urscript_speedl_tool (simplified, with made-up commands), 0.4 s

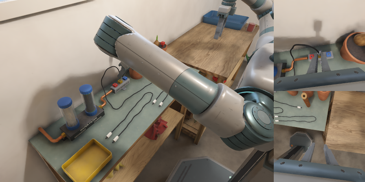R 472 403 972, 0 100 0, 61 0 79, 40. L -93 595 841, -44 85 29, 61 4 79, 13. Base. Camera 691, 0 65 76, 100 0 0

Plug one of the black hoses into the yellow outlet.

right: speedl(in_tool([0.000, 0.000, 0.000, 0.00, 0.00, 0.00]), a=5)
right: rq_move(175)
left: speedl(in_tool([-0.021, 0.001, 0.032, 0.00, 0.00, 0.00]), a=5)
left: rq_move(255)
set_base([0.000, 0.000, 0.000])
